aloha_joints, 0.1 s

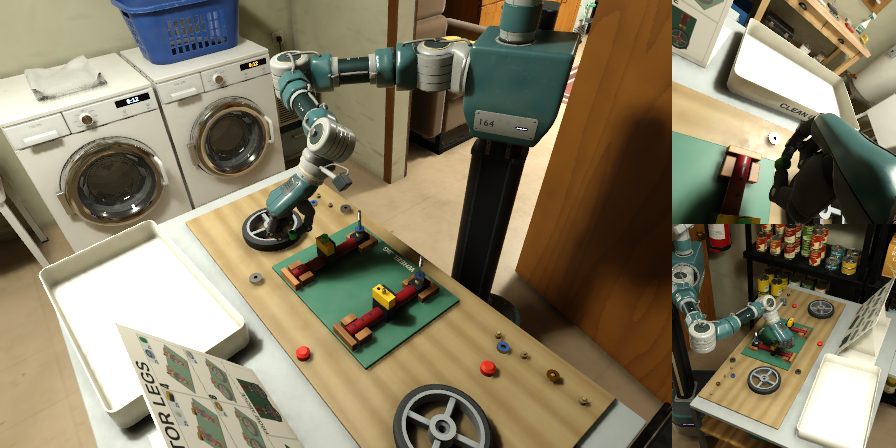R joints 84 68 -88 117 49 -88 91, 518 -307 110, 0 -1 -100, 76 -65 0, 3, tips 19 33 107, 19 58 108, 7 45 63, -10 43 56, -22 42 51. Torso joints 684. Base. Camera 1060 118 703, -67 -39 -64, -47 88 -5
[1.468, 1.193, -1.538, 2.050, 0.854, -1.544, 1.587, 0.04, 0.019, 0.033, 0.107, 0.019, 0.058, 0.108, 0.007, 0.045, 0.063, -0.010, 0.043, 0.056, -0.022, 0.042, 0.051, 0.684, 0.000, 0.000, 0.000]

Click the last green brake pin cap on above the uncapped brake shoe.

[1.471, 1.091, -1.535, 2.066, 0.854, -1.549, 1.570, 0.00, 0.018, 0.036, 0.104, 0.020, 0.051, 0.104, 0.007, 0.044, 0.063, -0.010, 0.042, 0.056, -0.021, 0.041, 0.051, 0.684, 0.000, 0.000, 0.000]
